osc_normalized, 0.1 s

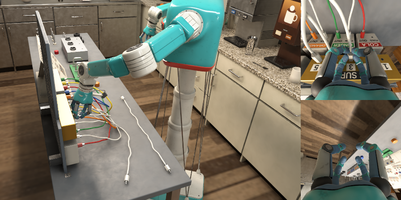R 303 -333 244, 22 -10 -97, 92 35 17, 38, tips 0 -25 123, 26 0 123, 0 26 123, -26 0 123. L 415 483 184, 20 15 -97, -97 19 -17, 13, tips 0 11 121, 12 0 121, 0 -16 123, -15 0 123. Base. Camera -42 1386 881, 14 -84 -52, -98 -21 6

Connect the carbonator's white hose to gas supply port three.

[0.000, 0.000, 0.000, 0.000, 0.000, 0.000, 0.41, 0.000, 0.000, 0.000, 0.000, 0.000, 0.000, 0.000, 0.000, 0.000, 0.000, 0.000, 0.000, 0.008, 0.001, 0.002, 0.000, 0.000, 0.000, 1.00, 0.000, 0.000, 0.000, 0.000, 0.000, 0.000, 0.000, 0.000, 0.000, 0.000, 0.000, 0.000, 0.000, 0.000, 0.000]
